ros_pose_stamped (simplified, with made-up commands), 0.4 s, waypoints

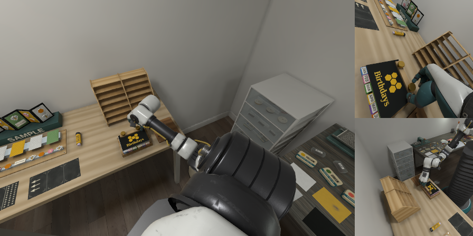R 500 -354 80, 0 -1 -100, 99 13 -1, 18, tips 15 24 124, 15 70 126, 6 43 74, -10 40 66, -21 39 59. Base. Head -55 48. Camera 36 -69 710, 39 -55 -74, -82 -58 0
pose: {position: {x: 0.4995, y: -0.3543, z: 0.0796}, orientation: {x: 0.659, y: 0.752, z: -0.005, w: 0.002}}
gripper: {position: 0.0178}
thumb: {thumb_x: 0.0148, thumb_y: 0.0238, thumb_z: 0.1241}
index: {index_x: 0.0152, index_y: 0.0701, index_z: 0.1257}
middle: {middle_x: 0.0062, middle_y: 0.0430, middle_z: 0.0736}
ring: {ring_x: -0.0101, ring_y: 0.0403, ring_z: 0.0660}
little: {little_x: -0.0210, little_y: 0.0391, little_z: 0.0593}
base: {forward: 0.0000, left: 0.0000, turn_left: 0.000}
head: {pan: -0.956, tilt: 0.836}

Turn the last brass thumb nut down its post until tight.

pose: {position: {x: 0.5002, y: -0.3549, z: 0.0796}, orientation: {x: 0.282, y: 0.959, z: -0.002, w: 0.000}}
gripper: {position: 0.0182}
thumb: {thumb_x: 0.0150, thumb_y: 0.0239, thumb_z: 0.1242}
index: {index_x: 0.0150, index_y: 0.0699, index_z: 0.1257}
middle: {middle_x: 0.0061, middle_y: 0.0432, middle_z: 0.0734}
ring: {ring_x: -0.0101, ring_y: 0.0403, ring_z: 0.0659}
little: {little_x: -0.0215, little_y: 0.0394, little_z: 0.0592}
base: {forward: 0.0010, left: 0.0001, turn_left: 0.000}
